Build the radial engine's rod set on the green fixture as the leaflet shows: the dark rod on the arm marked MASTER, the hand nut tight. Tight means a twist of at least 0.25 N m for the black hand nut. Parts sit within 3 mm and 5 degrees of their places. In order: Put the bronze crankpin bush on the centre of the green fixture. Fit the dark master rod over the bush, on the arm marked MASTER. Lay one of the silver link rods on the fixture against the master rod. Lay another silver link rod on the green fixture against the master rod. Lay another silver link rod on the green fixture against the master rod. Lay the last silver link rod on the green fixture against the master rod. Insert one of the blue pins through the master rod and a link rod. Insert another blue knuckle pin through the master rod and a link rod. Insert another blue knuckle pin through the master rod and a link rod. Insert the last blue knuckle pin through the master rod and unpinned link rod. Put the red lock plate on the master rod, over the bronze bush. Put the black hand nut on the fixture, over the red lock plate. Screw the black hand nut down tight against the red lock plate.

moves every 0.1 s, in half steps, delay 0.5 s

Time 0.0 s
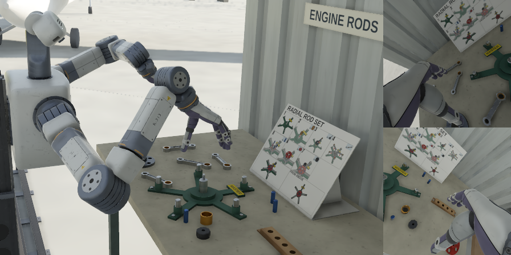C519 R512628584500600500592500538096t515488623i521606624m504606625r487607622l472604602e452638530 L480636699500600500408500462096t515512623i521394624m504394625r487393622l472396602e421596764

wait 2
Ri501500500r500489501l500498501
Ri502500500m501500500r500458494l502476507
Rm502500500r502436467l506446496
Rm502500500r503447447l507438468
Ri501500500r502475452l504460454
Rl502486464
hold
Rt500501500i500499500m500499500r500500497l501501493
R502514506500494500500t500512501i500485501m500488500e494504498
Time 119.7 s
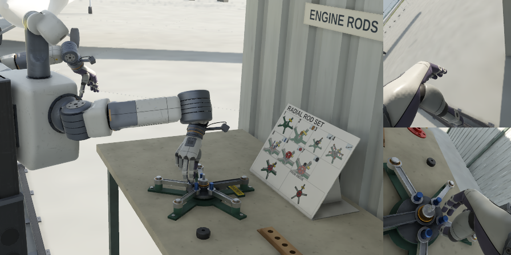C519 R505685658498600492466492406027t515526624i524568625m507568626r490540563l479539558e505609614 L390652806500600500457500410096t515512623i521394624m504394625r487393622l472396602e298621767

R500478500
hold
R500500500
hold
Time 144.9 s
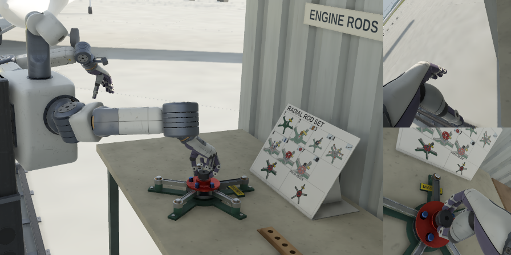C519 R515680656500600501599500483035t515522624i524571625m507573625r490540561l479540555e496607580 L406652803500600500448500414096t515512623i521394624m504394625r487393622l472396602e311621774

R496500500500622500500e504512540
R496500500500622502500r500501499l500501499
R496500500502622502500
R496500500502622502500e503520484
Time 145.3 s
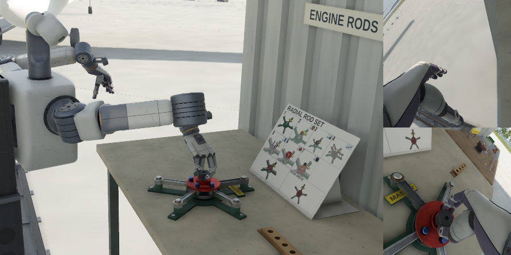C519 R515680656500600501555501417034t516523624i524571625m506572625r490541558l478541552e500606599 L406653803500600500448500414096t515512623i521394624m504394625r487393622l472396602e311621774

R496500500502624500500
R496500502502622500500t499521494m501492497r499501499
R496500502502622500500
R496500502502622502500
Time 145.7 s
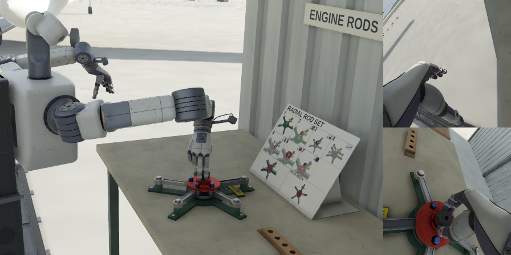C519 R515680656501600500477500403034t517523624i525571625m506572625r490541557l478541551e501607607 L406653803500600500448500414096t515512623i521394624m504394625r487393622l472396602e311621774

R498500502502624500500
R498500502502624500500
R498500504502624500500
R498500504504616500500t500511498i499495499m500496499
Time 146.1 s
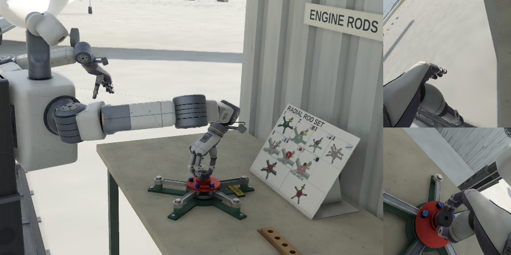C519 R515680656501600500414500449034t517522624i525571625m506571625r490542556l478542551e501610603 L406652803500600500448500414096t515512623i521394624m504394625r487393622l472396602e311621774

R498500504502606498500t501500500i500501500m500500501
R498500504502560498500t501498500i500503500m500502500
R500500502502492498500t501497500i500505500m500504500
R500502502502430500500t501496500i500507500m500507500r500499502l500499501e523500555
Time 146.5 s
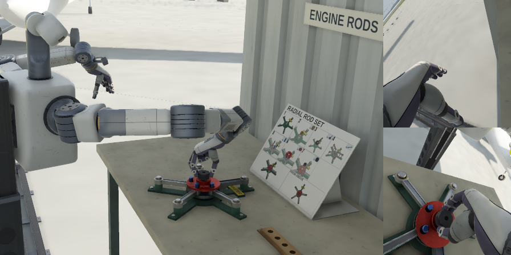C519 R515680656500600499404500527034t516522624i525570625m507571625r490543556l478542551e499613587 L406652803500600500448500414096t515512623i521394624m504394625r487393622l472396602e311621774

R500502502500396500500i499505500m500505500r500498506l501497503
R500500502500382500500t499498500r500499504l500499504
R498500500500378498500r501498504l501499503
R498500498500376498500r500499505l501499506e519492597
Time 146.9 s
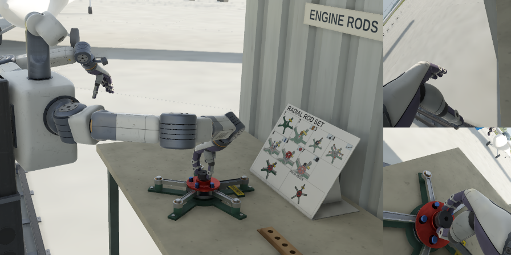C519 R515680656500600500441500580038t515519625i525571625m507572625r490543556l478542551e494613571 L406652803500600500448500414096t515512623i521394624m504394625r487393622l472396602e311621774

R500500498500376500500
R502498498498378500500r500501503
R500500498498376500500r500500502
R500500498498374498500r500500501e497464552
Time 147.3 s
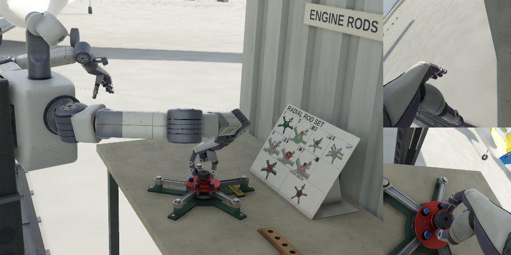C519 R515680656500600500406500535047t516515625i524577625m507578625r490541560l478540553e499614584 L406652803500600500448500414096t515512623i521394624m504394625r487393622l472396602e311621774

R500500498500376498500e494454536
R500498498500378498500
R500500498498380498500
R502500498498380498500e495476484
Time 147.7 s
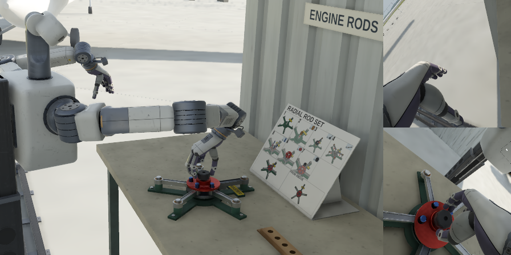C519 R515680656500600501409500458048t515515624i524578625m507578625r490540565l479539559e502612600 L406653803500600500448500414096t515512623i521394624m504394625r487393622l472396602e311621774

R502500498500378500500
R500500498500378500500
R500500498500378500500
R502498500500378498500
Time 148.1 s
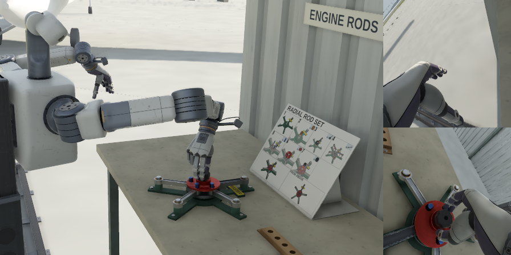C519 R515680656500600501470501405048t515515624i524578625m507578625r490540566l479539559e501606607 L406653803500600500448500414096t515512623i521394624m504394625r487393622l472396602e311621774

R502500500500378498500
R500500500500380500500e478528385
R500500500500380500500e469546368
R502500498500386498500t500505500i500495500m500496500
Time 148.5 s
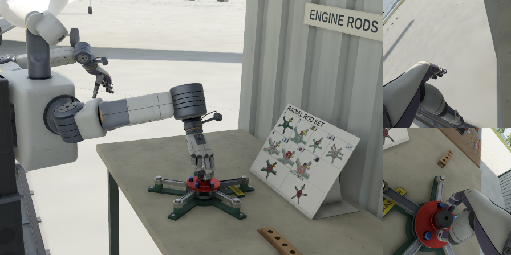C519 R515680655500600501548501412048t515515624i524578625m507578625r490540566l479539559e500602601 L406653803500600500448500414096t515512623i521394624m504394625r487393622l472396602e311621774

R502500498502396498500
R502500500502422498500t500505500m500496500e464538420
R502500500502458500500t500505500i500495500m500496500
Rt500504500i500501500m500496500
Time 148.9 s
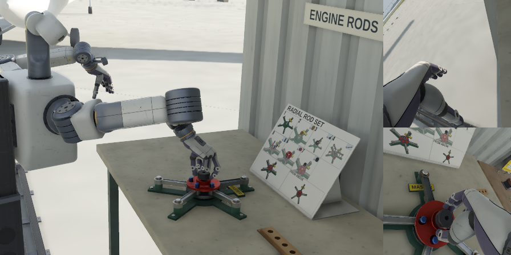C519 R515680655499600500597501475048t515515624i524578625m507578625r490540566l479539559e497602584 L406653803500600500448500414096t515512623i521394624m504394625r487393622l472396602e311621774

Rt500499500i500501500m500496500
R500500500500502500500t500507498i499497499m500498499
Rt501515497i499492499m499495498r500500497l500500498
Rt500511498i499495499m500497499l501500497
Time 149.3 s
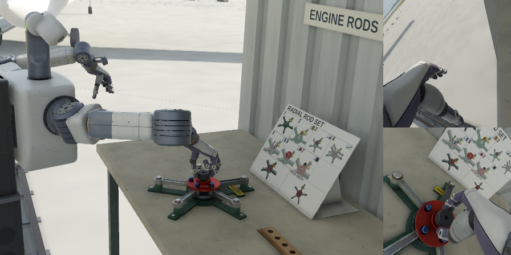C519 R515680655500600500591500542040t515520625i524574625m507574625r490540566l479539559e489610564 L406652803500600500448500414096t515512623i521394624m504394625r487393622l472396602e311621774

R500500500500506500500t501513498i500494500m500495499r500500497
R500500500500534500500t501514497i499493499m500494498r500500497l501501497
R500502500500568502500r500500497
R502502500500596502500t502515497i499491498m499492498l500500498
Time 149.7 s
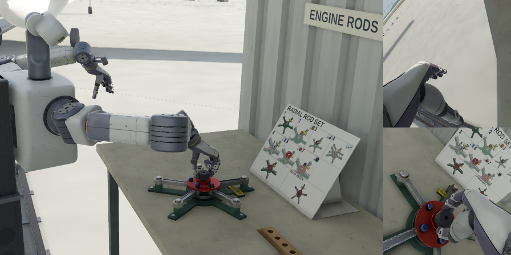C519 R515680655500600501588500547038t515520625i524573625m507572625r490540566l479539559e488612562 L406652803500600500448500414096t515512623i521394624m504394625r487393622l472396602e311621774

R502502500500612500500r500500497l500500498
R500500500498620500500t502518496i499491498m500492498l500500498e542486616
R500500498498622500500t502521495i499490498m500491498r500501497l500501498
R500502498498624502500t502523494i499489498m500490497e524496605
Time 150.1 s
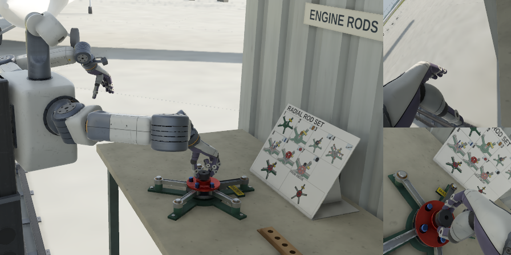C519 R515680655500600501591500540035t515522624i524572626m507572625r490540562l479539556e489612563 L406652803500600500448500414096t515512623i521394624m504394625r487393622l472396602e311621774

R500502498500624502500t502516496i499492498m500494498l500501499e513484595
R500502498500622502500t502518496m499493498r500501499l500501499e504470584
R498500498500622500500t502521495i498491498m499492498e498466574
R498500500500622500500t502519496i499492499m499493498r500501499l500501499
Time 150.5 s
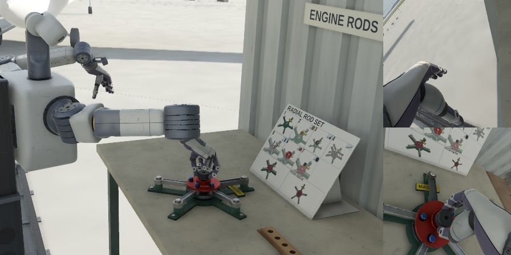C519 R515680655500600501596500473035t515522624i524572625m506571625r490540559l479539553e497609582 L406652803500600500448500414096t515512623i521394624m504394625r487393622l472396602e311621774

R500500500500624502500t502521495i499491499m500492498r499501499e502508532
R498502498500622502500t502523494i499489498m500491497
R498502498500620502500r499502499
R498502498500620500500
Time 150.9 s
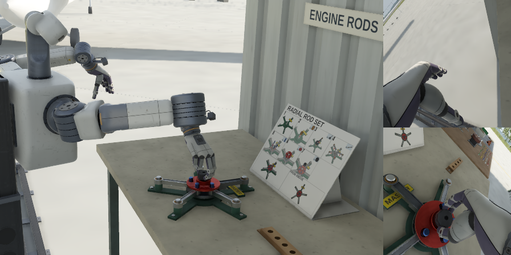C519 R515680655500600501546501411035t515521624i524571625m507571625r490541557l478541552e501606600 L406653803500600500448500414096t515512623i521394624m504394625r487393622l472396602e311621774

R498502498502622500500e502514462
R498502498502622500500
R498502498502622500500
R498502498502624502500
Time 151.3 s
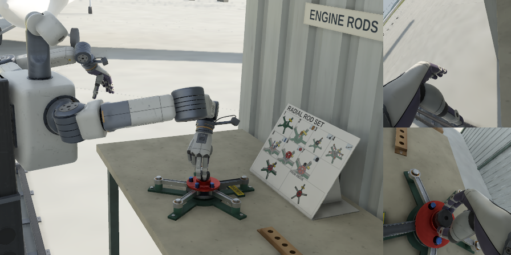C519 R515680656500600500467500405035t515521624i524571626m506571625r490542556l478542551e501606607 L406653803500600500448500414096t515512623i521394624m504394625r487393622l472396602e311621774

R498502498502624500500
R498502498502622500500
R498500500502620500500t502517496i499492498m500494498
R498500500502610500500t501506499i500497499m500498499
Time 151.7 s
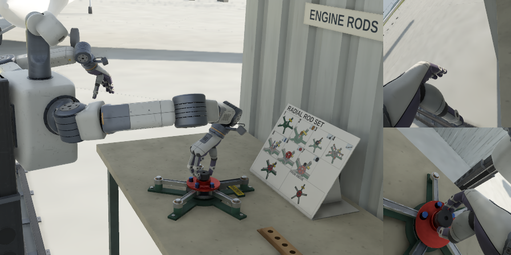C519 R515680656501600500410501457034t515521624i524571625m506570625r489543556l478542551e501609602 L406652803500600500448500414096t515512623i521394624m504394625r487393622l472396602e311621774

R498500500502588500500t500499500i500501500m500501500
R498500500502526498500t501497500i500503500m500503500
R498502500502460498500t501495500i500505500m500505500
R500502502502408498500t502495500i500507500m500506500r500498504l501499504
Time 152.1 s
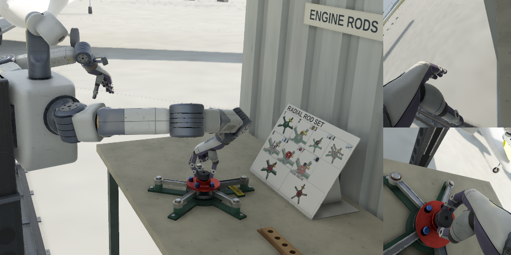C519 R515680656500600500407500536034t514522624i524571625m506570625r489543556l478542551e499611585 L406652803500600500448500414096t515512623i521394624m504394625r487393622l472396602e311621774

R500502502500388498500t501497500i500505500m500504500l500499503
R500500502500380500500i500502500r500498507l501498506e529496604
R498500500500378500500l500500503
R498498500500378498500r500500504l500500503
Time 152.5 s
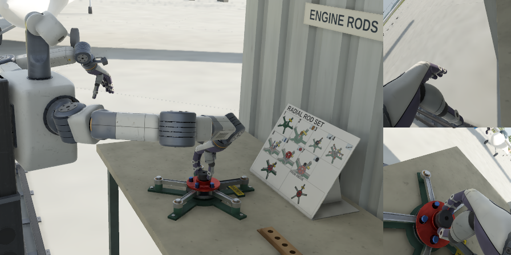C519 R515680655499600500440500580038t513519624i524572625m506573625r489543556l478542551e494612571 L406652803500600500448500414096t515512623i521394624m504394625r487393622l472396602e311621774

R498500498498378498500t500501500l500500502
R500500498498378498500r500500502e504484568
R502500498498378498500
R502498500500378498500l501500501
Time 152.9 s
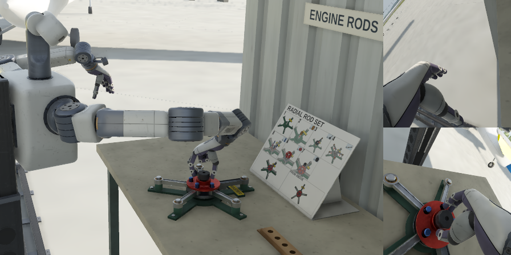C519 R515681656500600501403500525048t515515624i524578625m506578625r490541560l478540554e499613587 L406653803500600500448500414096t515512623i521394624m504394625r487393622l472396602e311621774

R500500500498378498500r500499501
R500500500498376500500e496474506
R500500498498378500500l500499501
R500500498500380500500
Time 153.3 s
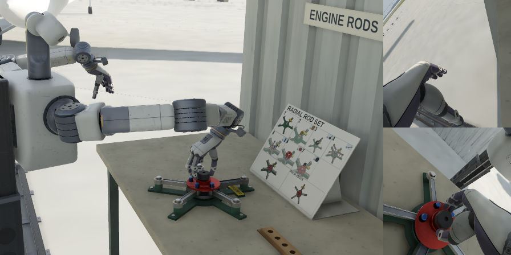C519 R515681655500600501415500447048t515516624i524578625m506578625r490541564l478540558e502611602 L406652803500600500448500414096t515512623i521394624m504394625r487393622l472396602e311621774

R500500498500378500500
R500500500500380498500e491476445
R502500500500378498500l501500500
R502500500500380500500
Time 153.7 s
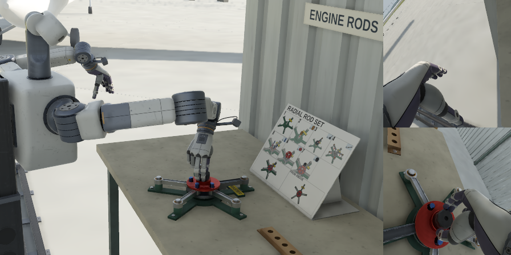C519 R515681655500600500490500401047t515516624i524578625m506578625r490540566l479540559e501606606 L406652803500600500448500414096t515512623i521394624m504394625r487393622l472396602e311621774

R500500500500380500500
R500500500500378500500e472528378
R500500500500380498500t500505500i499495500m500495500
R502500500502388498500e458548384
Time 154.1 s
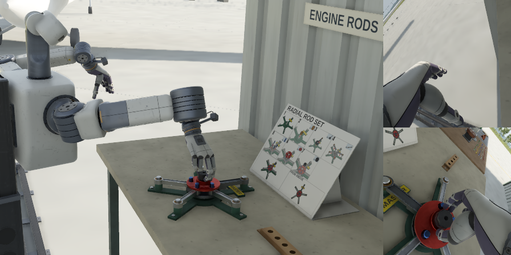C519 R515681655500600500557500418047t515516624i524578625m506578625r490540566l478539560e500603599 L406653803500600500448500414096t515512623i521394624m504394625r487393622l472396602e311621774

R502498500502406498500t500505500i500495500e459550402
R502498500502442500500t500504500i500495500m500496500
Rt500504500i501500500m500501500
R502500500i500498500m500499500
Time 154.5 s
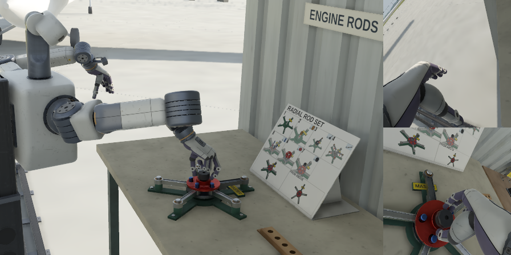C519 R515681655499600500600501494047t515516624i524578625m506578625r490540566l479539560e494606575 L406653803500600500448500414096t515512623i521394624m504394625r487393622l472396602e311621774

R500500500500500500500t500511498i499495499m500495499r500501498l500500498
Rt501519495i499490498m500491497r500500497
Rt501521494i499490498m500490497l501500497
R502500500500518500500t501522494i499488497m500488496r500500497l501501497
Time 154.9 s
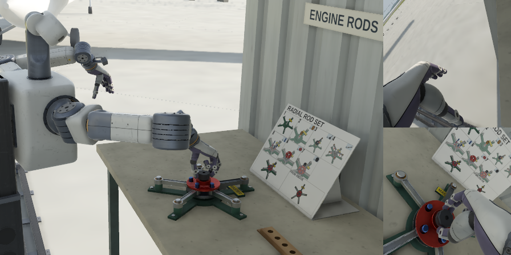C519 R515680655500600500589500545038t515521625i524573625m506573625r490540566l479539560e489612563 L406652803500600500448500414096t515512623i521394624m504394625r487393622l472396602e311621774

R502500500500550500500r500500497
R502500500500584500500m499489497l501500498
R500502500500608502500i498489498r500500497l500500498e545480603
R500500500500620502500
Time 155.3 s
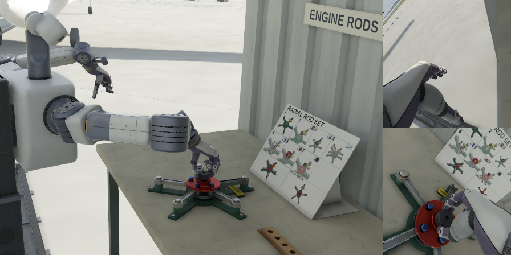C519 R515680655500600500588500547035t516522624i524572625m506573625r490540564l479539558e489612562 L406652803500600500448500414096t515512623i521394624m504394625r487393622l472396602e311621774

R500500498498624500500r500501497l500500498
R500500498498622500500
R500502498498622502500t502522494r500501498l500501498e519494599
R500502498500622502500e507472589
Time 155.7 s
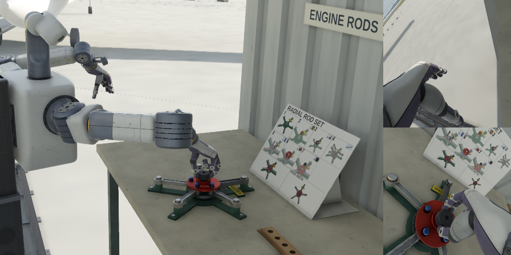C519 R515681655500600501599500512034t515523624i525571625m506572625r490540561l479540555e494610573 L406652803500600500448500414096t515512623i521394624m504394625r487393622l472396602e311621774

R498500498498622500500e500462578
R498500498498622500500r500501499l500501499e499478564
R498500498500622502500
R498500498502622502500e503514516
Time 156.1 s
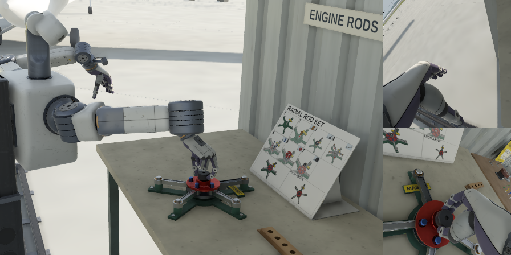C519 R515681655500600501583500445034t515523624i525571625m506571625r490541558l479540553e500609590 L406653803500600500448500414096t515512623i521394624m504394625r487393622l472396602e311621774

R498502498502622500500r499502499
R498500498500622500500
R498500498500620502500
R498502498502622502500
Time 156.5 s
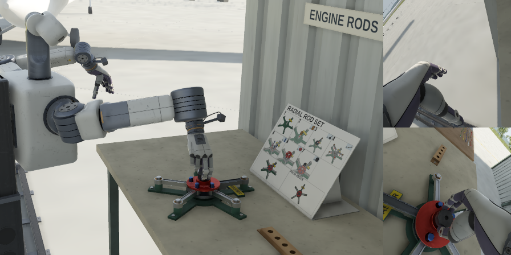C519 R515681656501600500518500402034t515522624i525571625m506571625r490541557l478541551e500605605 L406653803500600500448500414096t515512623i521394624m504394625r487393622l472396602e311621774

R498502500502622500500
R498500500502622500500
R498500500502622500500
R498502500502622500500
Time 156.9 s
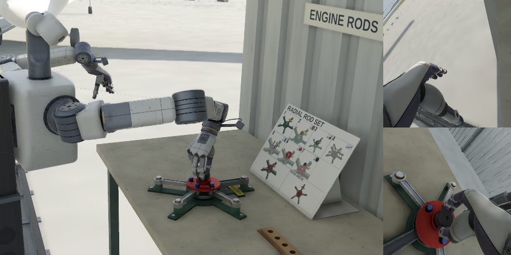C519 R515681656501600500441500419034t515522624i524571625m506571625r490543556l478541551e501608607 L406653803500600500448500414096t515512623i521394624m504394625r487393622l472396602e311621774

R498500500502622500500
R498500500502616500500t502511498i499495499m500495499e465496396
R498500500502606498500t501500500i500500501m500499500
R498500502502560498500t500498500i500502500m500502500
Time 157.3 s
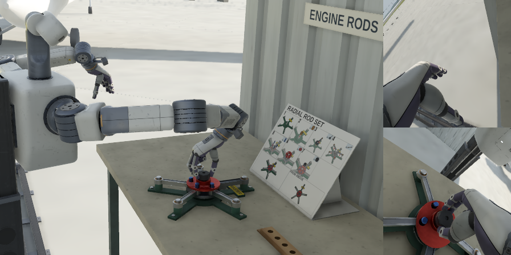C519 R515681656500600500401500487034t515522624i524570625m506571625r489543556l478542551e501612596 L406652803500600500448500414096t515512623i521394624m504394625r487393622l472396602e311621774

R500502500502492498500t500496500i500504500m500504500
R500502500502430498500t501495500i500507499m500507500r500499502l500499501
R500502502500396498500m501507500r501496504l501497503
R500500502500382500500i499503500m501503500r500499505l501498505
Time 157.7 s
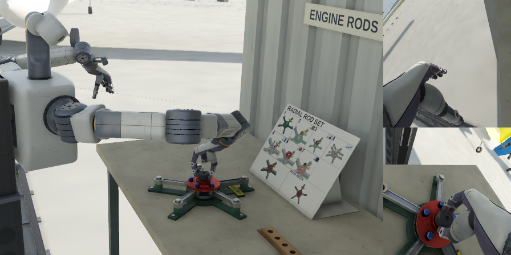C519 R515681655499600499421500562034t514522624i524571625m505571625r489543556l478542551e496613577 L406652803500600500448500414096t515512623i521394624m504394625r487393622l472396602e311621774

R498500502500378500500t500499500r500499503e526494606
R498498500500376500500r500500506
R500500500500376498500m500499500l500501503
R500500498498376498500t500501500r500499505
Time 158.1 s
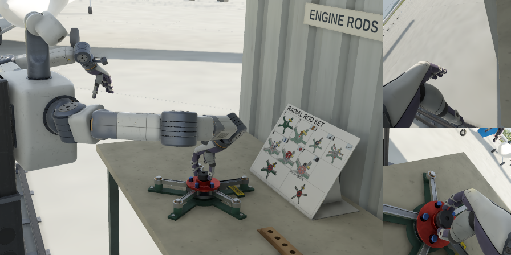C519 R515681655500600500420500560045t514517624i525576625m505577625r490543557l478541551e497613579 L406652803500600500448500414096t515512623i521394624m504394625r487393622l472396602e311621774

R500500498498376498500r500500502l500500502
R500500498498378498500l500500501e500480546
R500500500500378498500
R502500498500378498500l501500501
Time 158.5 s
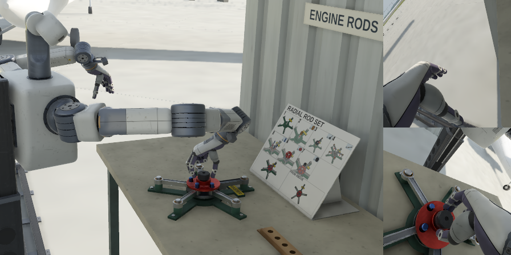C519 R515681656500600501401500486048t515515624i524578625m506578625r490541563l478539556e501612597 L406652803500600500448500414096t515512623i521394624m504394625r487393622l472396602e311621774

R502498500500378500500
R502500498498380500500e495474484
R500500500498380498500l500499501
R500500500500378498500
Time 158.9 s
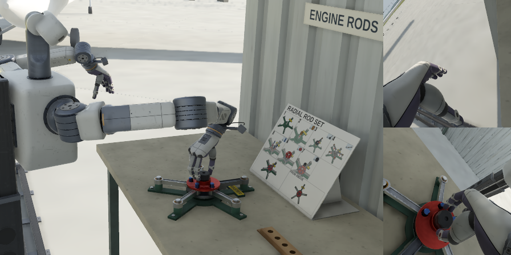C519 R515681655500600501435500424047t515516624i524578626m506578625r490540566l478540558e502610605 L406653803500600500448500414096t515512623i521394624m504394625r487393622l472396602e311621774

R500498500500378500500e489478437
R502498498500380500500
R500500498500380500500
R500502500500380500500e478522387
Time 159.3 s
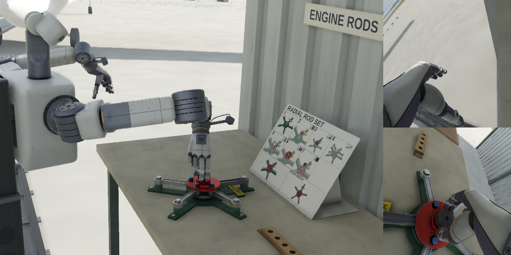C519 R515681655500600501509501400047t515516624i524578626m506578625r490540566l479540559e501606605 L406653803500600500448500414096t515512623i521394624m504394625r487393622l472396602e311621774

R500500500500380500500
R502500500502384498500t500505500i500495500m500495500e460544378
R502500500502394498500
R502500500502422498500t500505500i500495500m500495500
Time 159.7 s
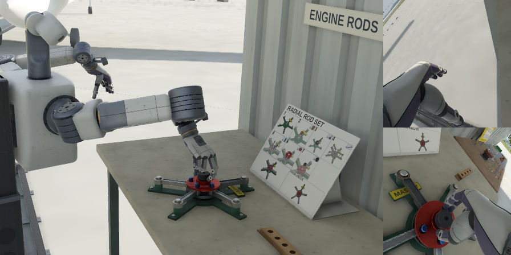C519 R515681655500600500579500438047t515516624i524578626m506578625r490540566l478539560e499602594 L406653803500600500448500414096t515512623i521394624m504394625r487393622l472396602e311621774

Rt500504500i500495500m500495500
R502500500502488500500t500499500i500499500m500495500e493512488
Rt500501500i500499500m500499500
Rt501509498i500496499m500497499r500500499l501501499
